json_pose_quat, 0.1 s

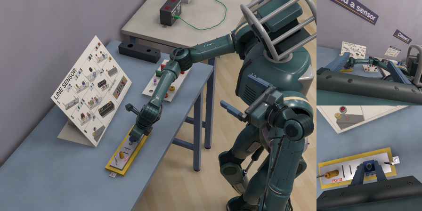R 581 -11 42, 37 -22 -90, -50 -86 0, 29. L 237 267 531, 59 -80 -7, -78 -59 20, 110. Base. Camera 493 1111 1388, -1 -69 -72, -100 8 -6
{"right": {"position": [0.581, -0.011, 0.042], "rotation": [0.060, 0.941, -0.254, 0.215], "gripper": 0.029}, "left": {"position": [0.237, 0.267, 0.531], "rotation": [0.369, 0.683, -0.262, 0.574], "gripper": 0.110}, "base": [0.000, 0.000, 0.000]}

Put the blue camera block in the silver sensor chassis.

{"right": {"rotation": [0.060, 0.942, -0.250, 0.216], "gripper": 0.039}, "left": {"position": [0.238, 0.267, 0.531]}}
